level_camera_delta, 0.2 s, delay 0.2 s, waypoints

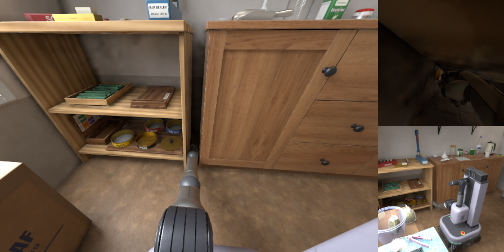R 61 741 707, 56 67 49, -54 -15 83, 0, tips 28 66 79, 24 93 102, 5 34 54, -8 31 49. Base. Head -86 35. Camera 760, 0 58 81, 100 0 0

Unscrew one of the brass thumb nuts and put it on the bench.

R500500500499500499500t500500500i500500500m500500500r500500500 B500517500 E501500
